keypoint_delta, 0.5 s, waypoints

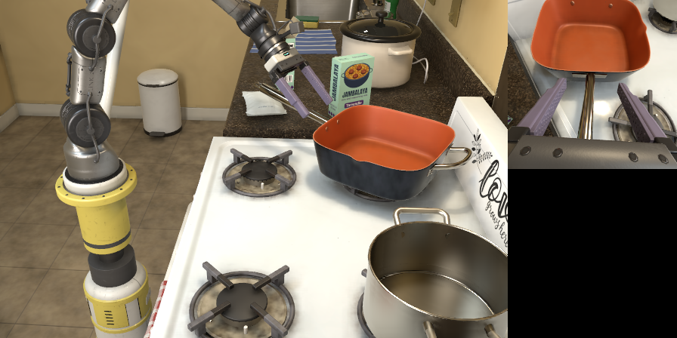R 133 458 1043, 58 65 -49, -65 1 -76, 80. Camera 595, 0 51 86, 100 1 0

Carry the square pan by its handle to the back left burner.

R461440528500500500499500501
